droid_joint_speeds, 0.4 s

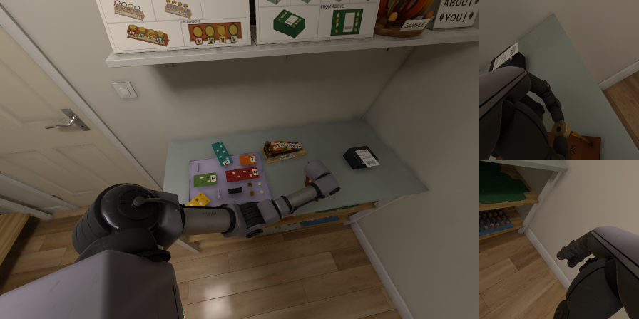R joints -7 17 133 17 -87 5, 410 -300 147, 0 0 -100, 99 15 0, 96, tips 15 -12 123, 26 105 124, 5 106 125, -16 106 122, -40 102 103. L joints 39 -5 61 1 -63 -7, 691 208 94, -1 0 -100, -99 15 1, 7, tips 15 -30 108, 22 -60 109, 5 -45 64, -12 -42 58, -28 -39 52. Torso joints 557. Base. Head 65 54. Camera 191 67 802, 25 54 -80, 91 -42 0

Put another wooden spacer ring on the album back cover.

[0.00, 0.00, 0.00, 0.00, 0.00, 0.00, 0.00, 0.000, 0.000, 0.000, 0.000, 0.000, 0.000, 0.000, 0.000, 0.000, 0.000, 0.000, 0.000, 0.000, 0.000, 0.000, 0.06, -0.02, -0.10, -0.06, 0.04, 0.07, 1.00, 0.000, 0.000, 0.000, 0.000, 0.000, 0.000, 0.000, 0.000, 0.000, 0.000, 0.000, 0.000, 0.000, 0.000, 0.000, 0.000, 0.000, 0.000, 0.000, 0.00, 0.00]
